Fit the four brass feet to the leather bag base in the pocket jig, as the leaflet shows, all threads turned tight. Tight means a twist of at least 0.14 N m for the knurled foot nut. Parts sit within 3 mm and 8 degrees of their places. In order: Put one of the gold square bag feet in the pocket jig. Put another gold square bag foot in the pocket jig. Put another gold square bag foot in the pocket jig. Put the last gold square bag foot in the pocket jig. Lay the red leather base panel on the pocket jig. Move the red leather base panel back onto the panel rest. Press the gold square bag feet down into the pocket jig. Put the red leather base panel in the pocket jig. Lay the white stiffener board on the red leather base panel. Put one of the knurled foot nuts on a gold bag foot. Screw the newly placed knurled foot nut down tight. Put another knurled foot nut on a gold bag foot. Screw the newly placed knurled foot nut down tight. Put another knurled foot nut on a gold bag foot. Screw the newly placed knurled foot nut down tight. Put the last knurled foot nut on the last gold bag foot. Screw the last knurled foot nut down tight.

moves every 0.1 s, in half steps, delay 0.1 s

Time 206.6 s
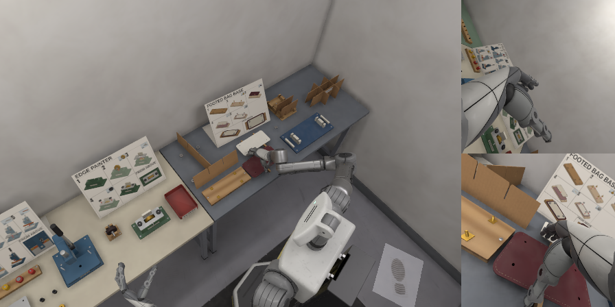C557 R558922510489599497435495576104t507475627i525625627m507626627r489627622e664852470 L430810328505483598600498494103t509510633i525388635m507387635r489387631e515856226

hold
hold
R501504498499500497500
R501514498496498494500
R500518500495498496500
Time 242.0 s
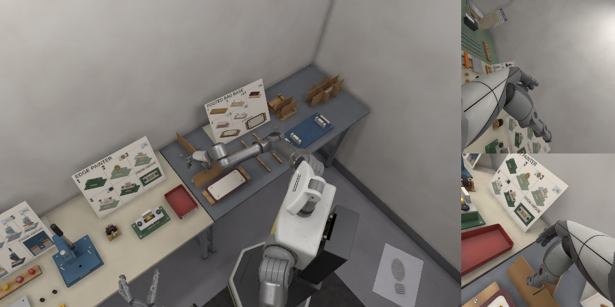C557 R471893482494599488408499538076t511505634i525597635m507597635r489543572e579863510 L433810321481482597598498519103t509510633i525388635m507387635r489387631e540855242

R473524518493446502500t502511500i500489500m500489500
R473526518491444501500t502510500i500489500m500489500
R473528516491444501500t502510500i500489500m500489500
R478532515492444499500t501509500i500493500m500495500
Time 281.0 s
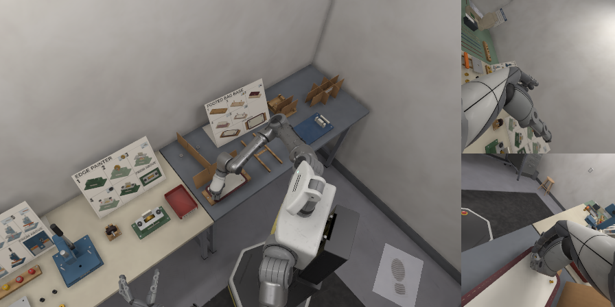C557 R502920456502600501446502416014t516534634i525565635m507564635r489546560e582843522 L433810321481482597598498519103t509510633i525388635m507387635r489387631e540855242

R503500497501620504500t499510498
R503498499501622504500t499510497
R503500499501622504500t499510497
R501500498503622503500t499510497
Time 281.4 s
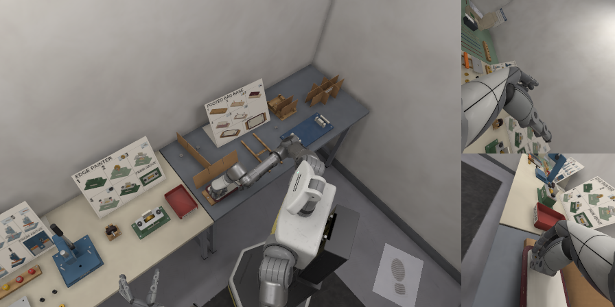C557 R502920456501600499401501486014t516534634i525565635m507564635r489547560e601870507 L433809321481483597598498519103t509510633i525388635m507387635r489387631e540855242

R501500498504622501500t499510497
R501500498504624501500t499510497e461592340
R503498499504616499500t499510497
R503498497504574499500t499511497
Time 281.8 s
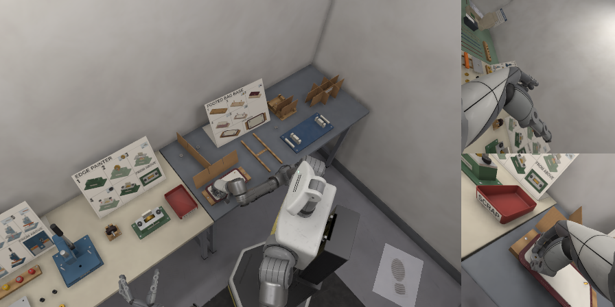C557 R502920456499600498427501568014t516534634i525565635m507563635r489547560e600894476 L433810321481482597598498519103t509510633i525388635m507387635r489387631e540855243

Rt499511497
Rt499510497
R502498501t498510497
R502498501500502500500t499508498i500496499m500497499
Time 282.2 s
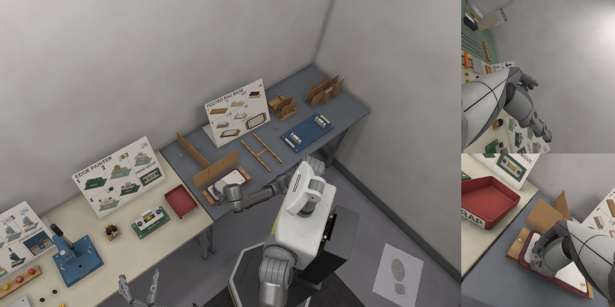C557 R502920456499600500443500582014t516534634i525565635m507563635r489547560e595899464 L433810321481483597598498519103t509510633i525388635m507387635r489387631e540856243

R500498500500504500500t500503500i500499500m500499500
R500498500500498500500t500499500i500501500m500501500
R502498501500456500500e522482559
R502498501500408500500t500499500i500501500
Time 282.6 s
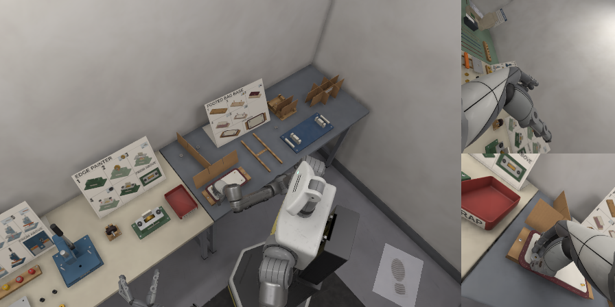C557 R502920455500600500440500580017t516533634i526566635m507565636r489547560e594899464 L432810321481482597598498519103t509510633i525388635m507387635r489387631e540856243

R503498503500384500500t500499500i500501500m500500499e547426650
R504498501497378501500t500497500i500503500m500503500
R504498501497378501500
R504496499497376501500
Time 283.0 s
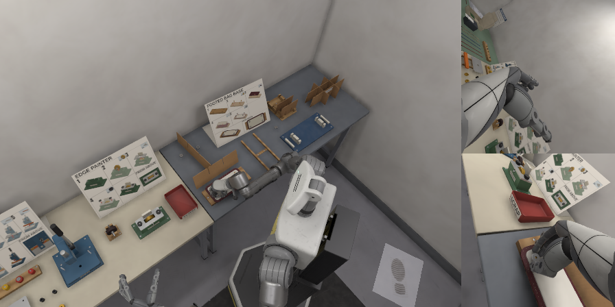C557 R502920455501600502400500510021t515531634i526568635m507567635r489547560e603885491 L433809321481483597598498519103t509510633i525388635m507387635r489387631e540855243

R504496501496378501500i500501500m500503500r500498504
R503496503494380498500i500501500m500503500r500499505
R502494507496384499500i500502500r500499506
R501494509496388499500r500499506e382370541
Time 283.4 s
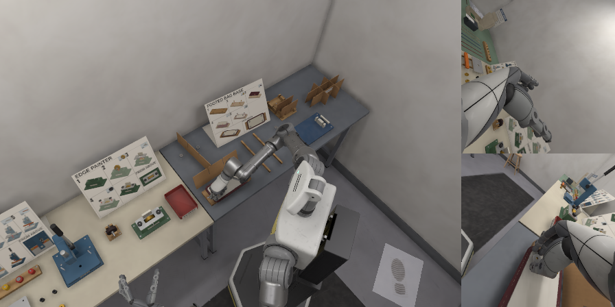C557 R502921455500600502430502428024t515530634i526570635m507570635r489546564e593856517 L433810321481482597598498519103t509510633i525388635m507387635r489387631e540855243

R500496506496388499500e385416506
R502494501497386497500r500498504
R501494496497382497500i500500501
R501496496499378497500
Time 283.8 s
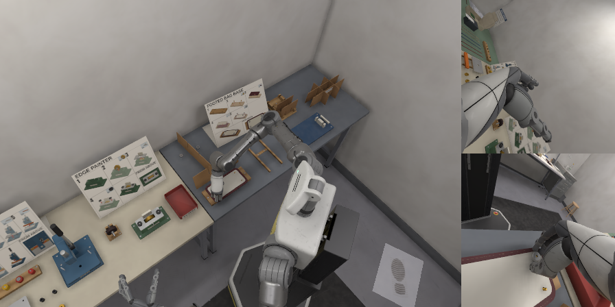C557 R502920456498600501505501400025t515530634i526571635m507571635r489544570e571837522 L433810321481482597598498519103t509510633i525388635m507387635r489387631e540855243

R501496498501378496500
R503496499501378496500
R501496498501378496500e404492436
R502498501503378499500
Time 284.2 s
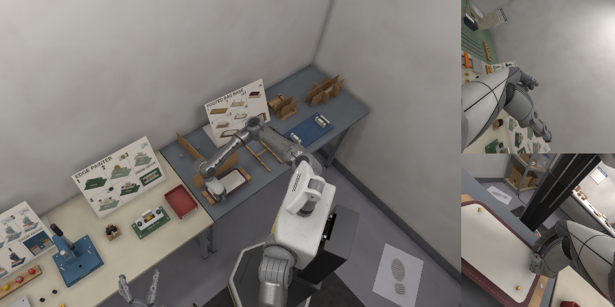C557 R502920456499600499581501441025t515530634i526571636m507571635r489543571e550837512 L432810321481482597598498519103t509510633i525388635m507387635r489387631e540855243

R502498501503412499500
R502498501503460497500
hold
hold
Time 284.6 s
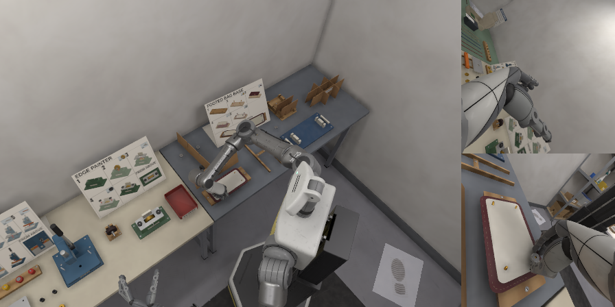C557 R502920456500600500599500488025t515530634i526571636m507571635r489543571e539836504 L433810321481482597598498519103t509510633i525388635m507387635r489387631e540856242

hold
hold
Rt500502500i500496500m500498500
Rt501505500i500494499m500495500
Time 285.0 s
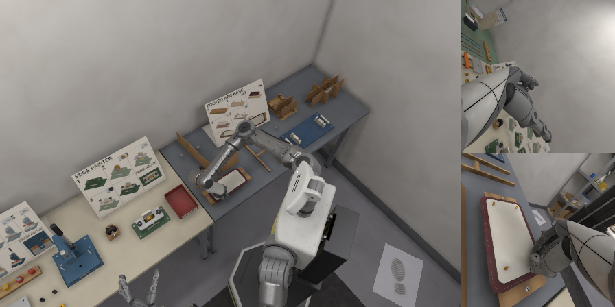C557 R502920456500600500599500487025t515530634i526571636m507571635r489543571e538836504 L432810321481482597598498519103t509510633i525388635m507387635r489387631e540856242

Ri500493499
Rt501504500i500494500m500495500
Rt500499500i500501500m500495500
Ri500501500m500498500
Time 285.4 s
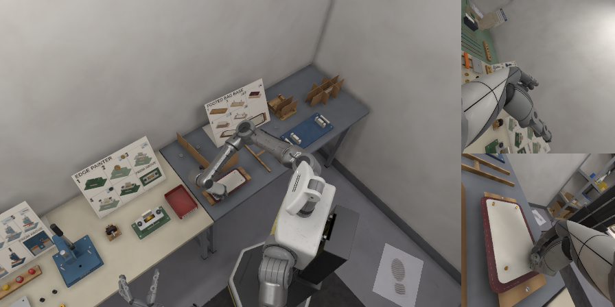C557 R502920456500600500599500487016t516532635i526565636m507565636r489543571e538836504 L433810321481482597598498519103t509510633i525388635m507387635r489387631e540856242

Rt501505499i499497499m500499499
Rt501511498i499494499m500498498r500500497
R502500501499514502500t501507499i499496499
R502500501499558502500t500506499m500497499r500500497e529500525
R504500501499600502500t500506498i499495498r500500497
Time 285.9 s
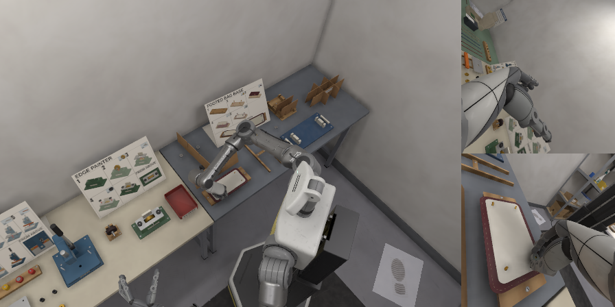C557 R502920456500600500599500484015t516534634i526565636m507565635r489543569e539836504 L432810321481482597598498519103t509510633i525388635m507387635r489387631e540856242

R504498501500618500500t500508498m500496499r500500497
R504498501497620501500t500509497m500495498r500500497e586508556
R502500501497620501500t501511497i499495499r500501497
R502500501497622501500t501512497r500501497
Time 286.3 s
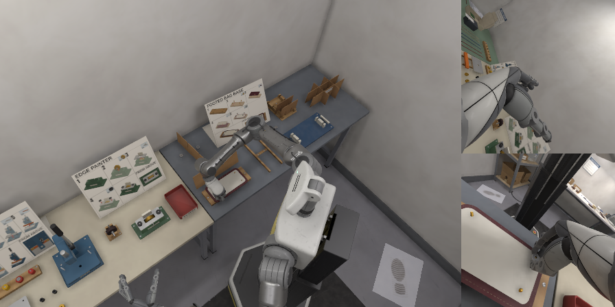C557 R502920455500600501566501425015t516533634i525564635m507565635r489543566e553837514 L433810321481483597598498519103t509510633i525388635m507387635r489387631e540855242

R503498503497620503500t501511497i499494498r500501497
R504500501499616504500t500511497r500501498
R504500501499612504500t500511497m499495498e614554513
R503498499497610503500t500510497r500502499
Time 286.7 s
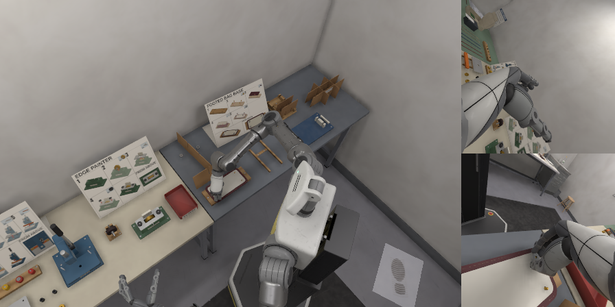C557 R502920456501600502475502403014t516534634i526564635m507565635r489545561e575838522 L433810321481482597598498519103t509510633i525388635m507387635r489387631e540855242

R503500499499614504500t500511497e622628456
R503500499501618504500t500511497
R503498499501622504500t500511497
R503498499502622505500t500511497
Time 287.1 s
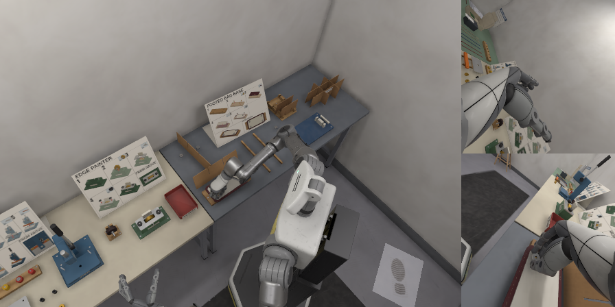C557 R502920455502600500417502444014t516534634i526564635m506565635r489547561e598862514 L433809321481483597598498519103t509510633i525388635m507387635r489387631e540855242

R500500500503622503500t500511497
R500500500504622501500t500511497
R502498501504622501500t500511497e463594341
R503498499504618501500t500511497
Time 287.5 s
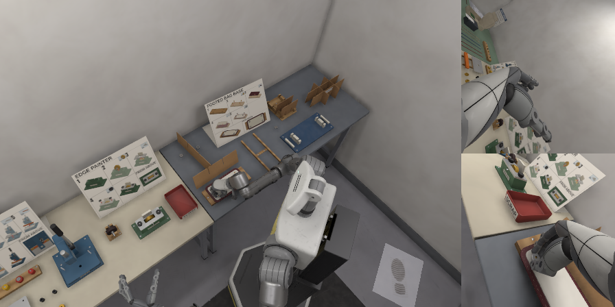C557 R502920455500600498408501538014t516534634i526564635m506565635r489547560e603889485 L433810321481483597598498519103t509510633i525388635m507387635r489387631e540855242

R503498499504578499500t500511497
R503498499503532499500t500511497
Rt500511497
Rt499507498i499497499m500497499
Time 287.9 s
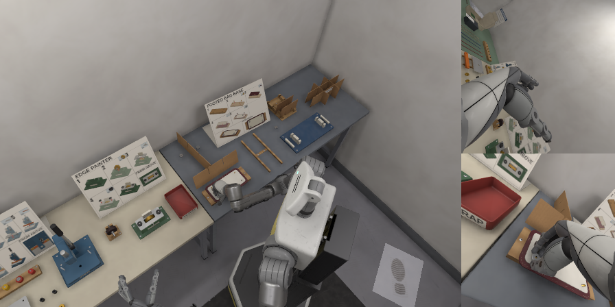C557 R502920455499600499443500582014t516534634i526564635m506565635r489547560e595899464 L432810321481482597598498519103t509510633i525388635m507387635r489387631e540856243

Rt499507498
Rt499505498i500497499
R502498501502504501500t500502500i500499500m500499500
R502498501500500500500t500499500i500499500m500500499e495498507
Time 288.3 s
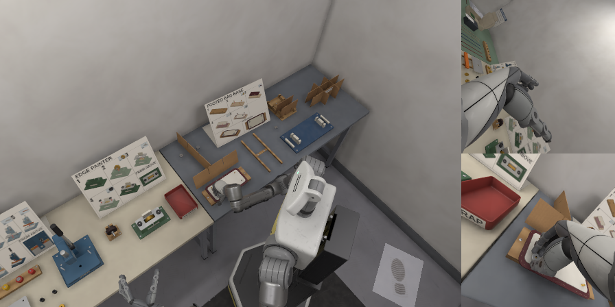C557 R502920455499600500443500582015t516534634i526564635m507565635r489547560e595899464 L433810321481482597598498519103t509510633i525388635m507387635r489387631e540856243

R502498501500456500500i500501500e519480562
R501498503500408500500m500501500
R505496504500384500500t500499500i500502500m500501500e548426648
R506496502498378499500t500497500i500503500m500503500
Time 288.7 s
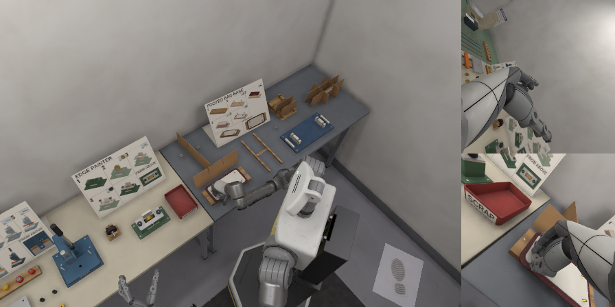C557 R502920455500600501421500561018t515532634i526565635m507566635r489547560e599895475 L432810321481482597598498519103t509510633i525388635m507387635r489387631e540856243

R504498501497376501500i500503500m500503500
R502498501496376501500t500499500i500503500m500503500r500499501
R502496501496378501500i500503500m500502500r500498505
R503494503496380501500r500499506
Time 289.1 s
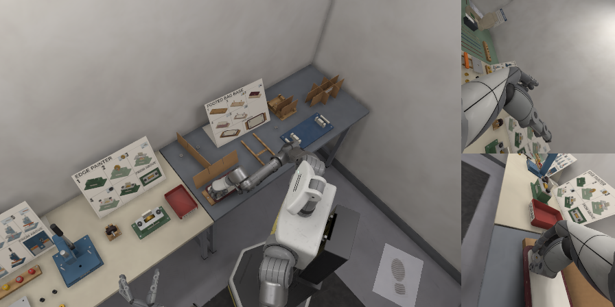C557 R502920455500600502403501475023t515530634i526568635m507570635r489546561e602872506 L433809321481482597598498519103t509510633i525388635m507387635r489387631e540855243

R502494505496384499500i500502500m500501500r500499506
R501496509496388499500r500499505e380370540
R500496506497388497500e383414508
R502494501497386497500r500499502
